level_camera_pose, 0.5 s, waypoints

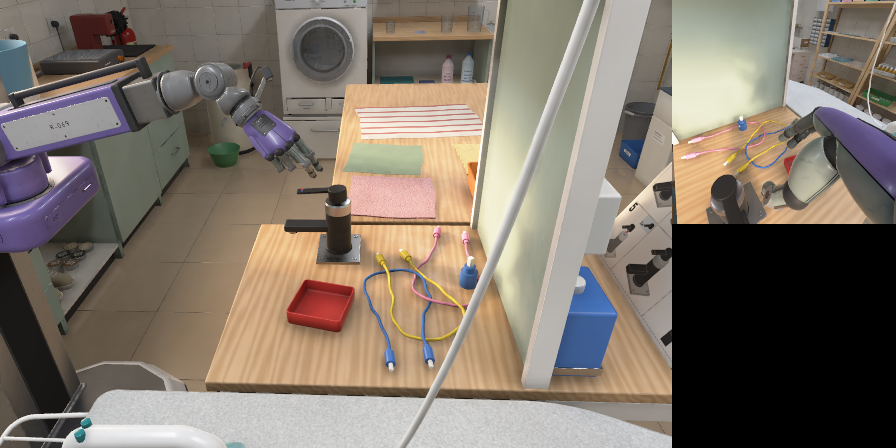R -72 413 938, 46 85 26, 53 -3 -85, 57, tips 15 11 122, 24 84 123, 6 84 123, -9 32 78, -18 33 70. Base. Camera 670, -1 51 86, 100 3 0
R482603484546585526553497415057t500500500i500500500m500500500r500500500l500500500 B500500500

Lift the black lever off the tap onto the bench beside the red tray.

R485615489543586529556500417058l501499501 B500500501
